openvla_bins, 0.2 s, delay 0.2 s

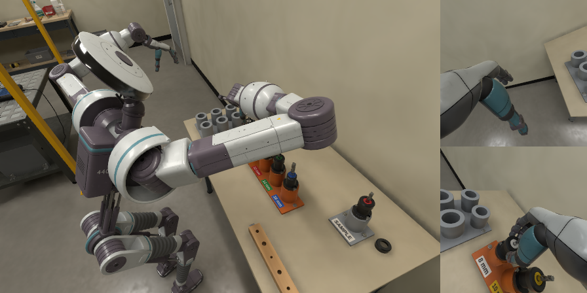R 152 -134 1235, 9 73 68, 61 -58 54, 40, tips 20 26 153, 34 87 155, 9 87 154. L -334 -512 1467, 10 73 68, -74 51 -44, 119, tips 22 14 152, 30 -130 154, 6 -130 154. Camera 916, -10 -73 -68

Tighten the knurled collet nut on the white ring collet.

127 128 128 132 158 156 55 129 128 128 128 128 128 128 128 128 128 128 128 128 128 128 255 128 128 128 128 128 128 128 128 128
